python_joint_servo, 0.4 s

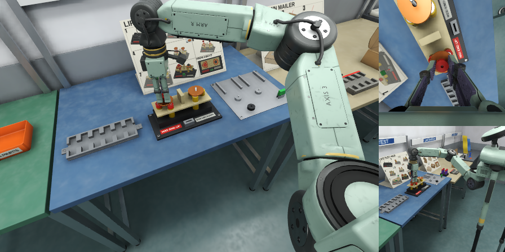R joints 32 115 -87 86 -65 95 169, 748 133 119, 0 0 -100, -92 39 0, 27. Torso joints 600. Base. Camera 236 232 517, 63 -22 -74, -39 -92 -5
arm.servo_j([0.566, 2.015, -1.512, 1.503, -1.131, 1.651, 2.942])
arm.gripper.move(0.027)
torso.move(0.600)
base.move(0.000, 0.000, 0.000)

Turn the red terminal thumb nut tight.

arm.servo_j([0.563, 2.015, -1.513, 1.499, -1.131, 1.653, 2.941])
arm.gripper.move(0.042)
